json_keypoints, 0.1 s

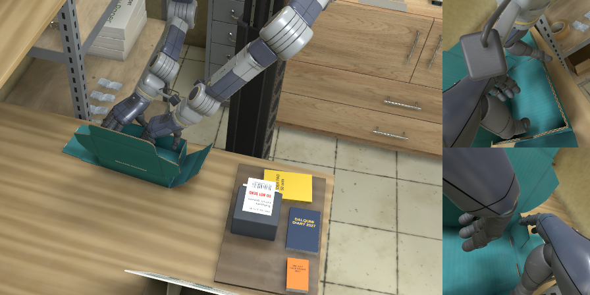R 460 -175 911, 17 -4 -99, 89 -42 17, 96, tips -1 -28 113, 23 116 120, 10 124 122, -14 117 118, -31 111 98. L 449 -60 941, 0 0 -100, -30 95 0, 46, tips 15 -16 124, 21 -78 125, 4 -78 125, -13 -79 122, -28 -80 109. Base. Camera 1413 524 2174, -62 -26 -74, -45 89 6
{"right": {"points": [440.0, -170.0, 1028.9, 408.1, -150.5, 900.9, 511.7, -199.1, 920.3], "thumb": [-1.2, -27.9, 112.9], "index": [22.5, 115.9, 119.7], "middle": [10.4, 124.1, 121.6], "ring": [-13.5, 116.7, 118.0], "little": [-30.9, 110.6, 98.1]}, "left": {"points": [449.0, -60.4, 1060.9, 439.5, -28.5, 940.9, 459.3, -91.9, 940.9], "thumb": [15.3, -16.2, 124.2], "index": [21.1, -77.6, 125.3], "middle": [4.3, -77.6, 125.4], "ring": [-12.8, -78.7, 121.8], "little": [-27.9, -80.1, 109.2]}, "base": [0.0, 0.0, 0.000]}

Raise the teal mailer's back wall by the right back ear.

{"right": {"points": [440.3, -170.4, 1029.2, 408.4, -150.9, 901.3, 511.9, -199.5, 920.6], "thumb": [-8.2, -24.9, 111.9], "index": [22.4, 116.4, 120.1], "middle": [0.4, 113.1, 125.6], "ring": [-13.3, 116.5, 118.5], "little": [-31.2, 111.7, 97.0]}, "left": {"points": [449.1, -60.7, 1060.3, 439.6, -28.5, 940.3, 459.5, -92.3, 940.3], "thumb": [15.3, -15.3, 125.0], "index": [21.4, -77.3, 125.9], "middle": [4.3, -77.7, 125.4], "ring": [-12.8, -78.5, 121.7], "little": [-27.8, -79.9, 109.3]}, "base": [0.1, -0.1, 0.000]}
